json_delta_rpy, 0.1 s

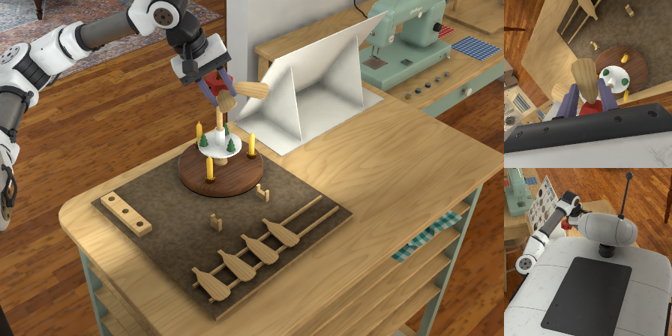R 694 263 269, 45 -3 -89, -89 -12 -44, 34. Base. Camera 594 -786 947, 12 76 -64, 99 -14 2

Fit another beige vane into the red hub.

{"arm": {"position": {"x": 2.1, "y": 0.7, "z": 0.3}, "rotation": {"roll": 0.0, "pitch": 0.0, "yaw": 2.0}, "grip": 0.22}}
